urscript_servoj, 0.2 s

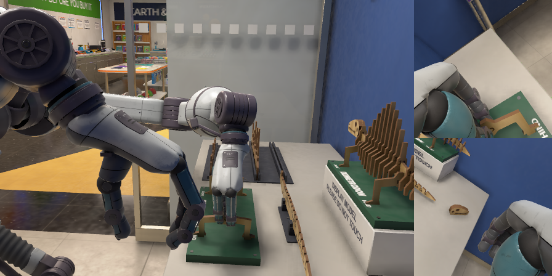R joints 121 87 -60 112 83 -79 24, 652 -519 249, 0 -1 -100, 100 0 0, 50, tips 22 23 153, 30 93 155, 6 94 154. L joints 118 11 -73 82 89 -79 -22, 748 -187 91, 1 19 -98, -1 98 19, 0, tips 22 -46 153, 30 -67 154, 6 -68 154. Torso joints 283. Base. Camera 754 -917 489, -6 96 -28, 100 7 1
servoj([2.1055, 1.5161, -1.0530, 1.9483, 1.4475, -1.3811, 0.4269]) # right
rq_move(147) # right
set_thumb([0.022, 0.023, 0.153]) # right
set_index([0.030, 0.093, 0.155]) # right
set_middle([0.006, 0.094, 0.154]) # right
servoj([2.0658, 0.1953, -1.2761, 1.4225, 1.5511, -1.3818, -0.3788]) # left
rq_move(254) # left
set_thumb([0.022, -0.046, 0.153]) # left
set_index([0.030, -0.067, 0.154]) # left
set_middle([0.006, -0.068, 0.154]) # left
set_torso([0.283])
set_base([0.000, 0.000, 0.0000])

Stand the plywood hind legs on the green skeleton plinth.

set_index([0.030, 0.094, 0.155]) # right
servoj([2.0594, 0.1962, -1.2674, 1.4179, 1.5645, -1.3823, -0.4115]) # left
rq_move(255) # left
set_thumb([0.025, -0.067, 0.146]) # left
set_index([0.029, -0.055, 0.150]) # left
set_middle([0.007, -0.060, 0.151]) # left
